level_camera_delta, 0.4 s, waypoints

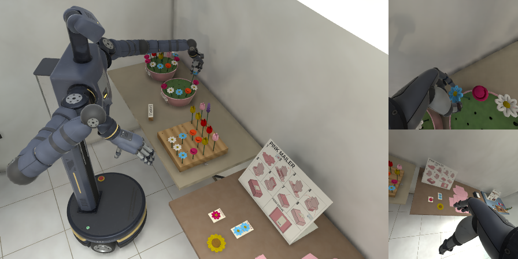R -154 824 687, 0 100 0, 100 0 0, 96, tips 15 -12 123, 21 106 124, 4 106 125, -13 107 122, -28 104 102. L 86 1180 1753, -23 96 -14, -74 -27 -62, 27, tips 15 -17 124, 16 -73 125, 7 -45 63, -10 -43 56, -22 -42 50. Base. Camera 1321, 5 70 71, 100 -7 0

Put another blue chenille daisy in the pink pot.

R500500500t500500500 L493525496499500500485t501487498i501513497m500501500r500500500l500500500 B500500500
